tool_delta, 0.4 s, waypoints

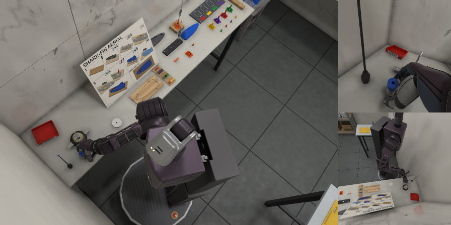R -266 1358 324, -31 89 -34, -73 0 68, 28, tips 12 11 104, 13 67 105, 5 36 60, -8 34 53, -19 34 46. Base. Camera 1389, 11 92 38, 99 -12 0

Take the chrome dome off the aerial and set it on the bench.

R498500496500500500499t500501500i500499500m500500502r500500502l500500503 B500500500
